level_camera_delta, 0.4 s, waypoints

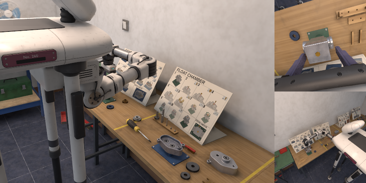R -153 625 1449, 1 100 0, -60 1 80, 86. Base. Camera 753, 2 43 90, 100 -6 0

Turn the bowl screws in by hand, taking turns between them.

R500500484499501501499 B500500502
